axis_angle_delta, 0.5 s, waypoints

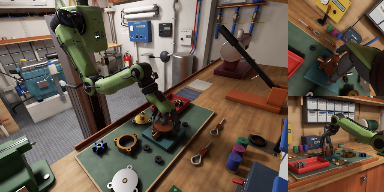R 630 -279 975, -1 -5 -100, 96 -29 0, 96, tips 15 -12 123, 24 106 124, 6 106 125, -10 40 66. Camera 772 -700 1347, -41 77 -48, 90 44 -6

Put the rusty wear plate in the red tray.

position: 0.0 0.0 -0.4; gripper: 8.4; thumb: 0.0 0.9 0.1; index: 0.0 -1.4 0.1; middle: 0.0 -1.1 0.0; ring: 0.0 0.0 0.0
